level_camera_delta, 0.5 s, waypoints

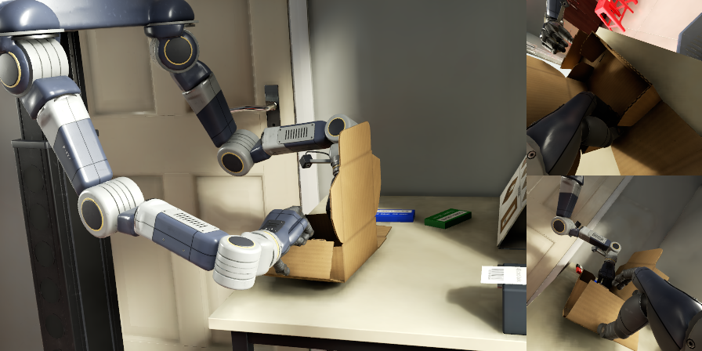R 22 409 1244, 32 66 67, 31 -75 59, 74, tips 16 3 124, 23 91 125, 7 92 125, -10 40 66, -22 39 60. L 156 471 1470, 28 96 0, 45 -13 88, 0, tips 18 -43 123, 22 -61 128, 2 -52 123, -10 -41 63, -22 -39 59. Base. Camera 498, -2 21 98, 100 7 0

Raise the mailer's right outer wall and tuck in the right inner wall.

R509505518461500518504t492496499i500500500m500501500r500500500l501500499 L499513502501499502501t499485494i500499500m502509495r500501503l501500501 B500500500
